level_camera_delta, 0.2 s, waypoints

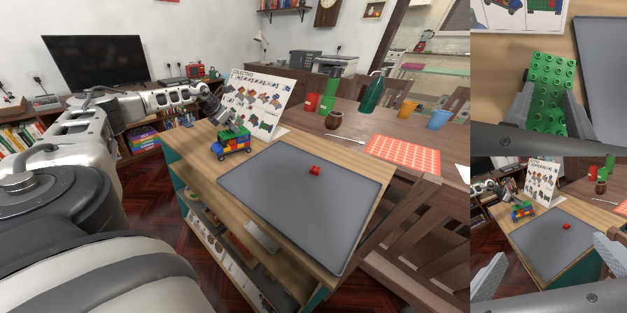R 309 49 25, -17 38 91, 98 -5 21, 110. L -5 319 641, 56 78 30, 47 0 -88, 38. Base. Head 46 36. Camera 430, 0 58 81, 100 0 0

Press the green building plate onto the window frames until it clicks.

R500501505499500500500 L496504498497501506500 B500500500 E499498
